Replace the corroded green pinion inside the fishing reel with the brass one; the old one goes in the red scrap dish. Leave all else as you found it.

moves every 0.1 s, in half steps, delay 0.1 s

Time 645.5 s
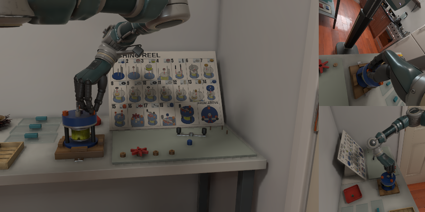C515 R456557462492600496429492430008t514535625i521558626m506558625r490540566l478539559e509487415

R496502494491628496500t502506499m497496501
R495506502490626494500t501505499m497493501
R494510504490620494500t500502500m498492500
R497508501491602496500t499503500m499493500
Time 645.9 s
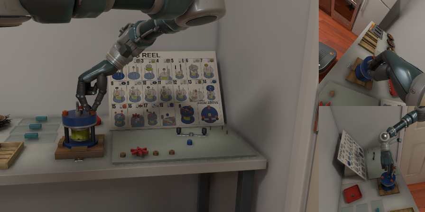C515 R455556462492600496401492509000t517541624i521556625m503554627r490540566l478539559e522486398

R497506497496564500500m501496498
R499504497498526499500m503499497e505492487
R499496497501492498500m503505499
R499488497502462501500m503507499
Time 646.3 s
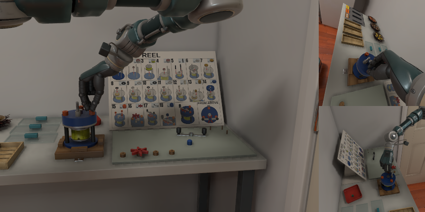C515 R455556462491600496407493536000t518542624i521556625m504555626r490540566l478539559e525485393

R499488497506424502500m503505498e470496548
R499492497509394504500t499501499m500500499
R498496499511378504500m498496500
R499498497510374506500
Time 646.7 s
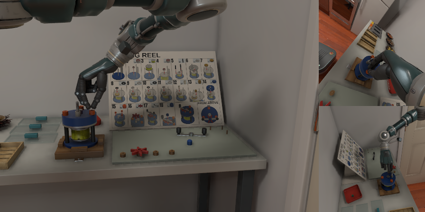C515 R456555462492600496405491469000t515543623i521556625m505558625r490540566l478539559e517485406

R499496497510372506500
R499498497511372504500m500499500e418498575
R498498499512370503500
R500498500510370502500
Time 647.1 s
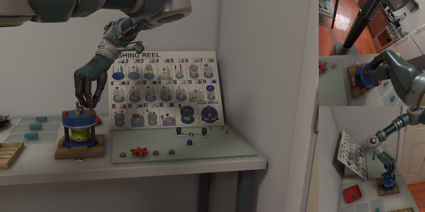C515 R456555462490599497465494407000t515543623i521556625m504556625r490540566l478539559e502485421

R500498500510372502500
R500498500510372502500e455482527
R498498499512372503500
R498496499512372503500
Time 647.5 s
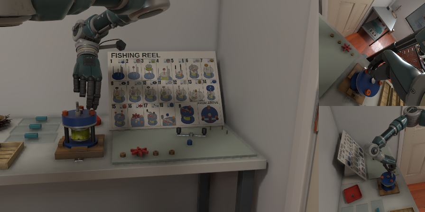C515 R455555462491599496551501414000t515543623i521556625m504556625r490540566l478539559e493482426

R498496499511372504500e504472495
R498498499511372504500
R496498499511372504500
R497500497511374504500
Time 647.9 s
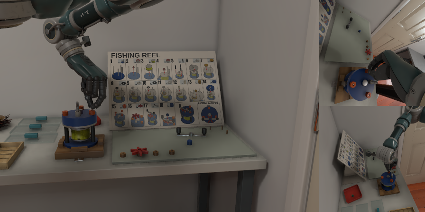C515 R455555463491599496599509487000t515543623i521556625m504556625r490540566l478539559e497477423

R497500497511374504500
R497498497511374504500
R495498496511372504500
R495500496510372506500
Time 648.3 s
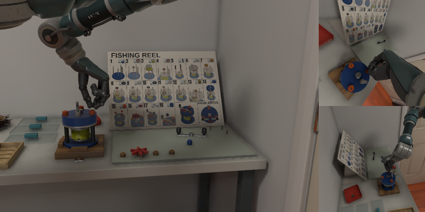C515 R455554462491600496572509569000t515543623i521556625m504556625r490540566l478539559e511476412

R498500495510376506500
R500500496510380506500
R499500497510396506500e552520420
R498500499509410506500
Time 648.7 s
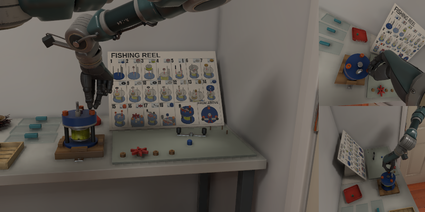C515 R455555461492600495497505600000t515543623i521556625m504556625r490540566l478539559e525480394

R498502499509422506500
R500502500507446505500
hold
hold
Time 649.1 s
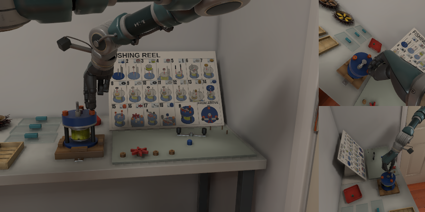C515 R455555462491600496460500591000t515543623i521556625m504556625r490540566l478539559e527482388

hold
hold
Rt499494501i500501500
hold
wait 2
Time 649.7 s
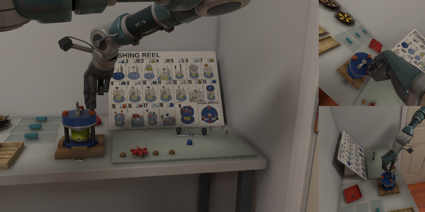C515 R455555462491600496460500592004t514538624i521557625m504556625r490540566l478539559e528482388

hold
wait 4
R498506499
R498512499500502500500
R498510499497520497500
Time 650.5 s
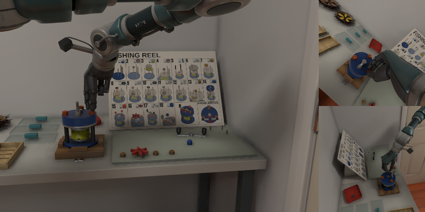C515 R455556462491600496460500592004t514537624i521557625m504555624r490540566l478539559e527482389

R499508497495544496500m499501502e497518512
R498508495493570495500m499503504e490522524
R500508496491590496500m499503504e478512543
R499508497489604496500m499505504e456498571
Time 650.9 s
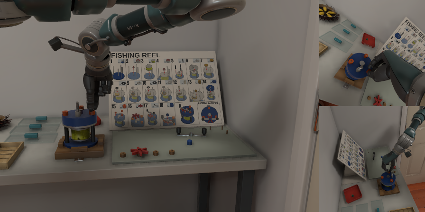C515 R455556463491600496502504600003t514537624i521557625m504554625r490540566l478539559e525484394

R499510497490616494500m499507505e438496589
R500510496488624493500m500510505e428494594
R500510496488628493500m501512505e420500591
R500510496488628493500m501514505e418506581
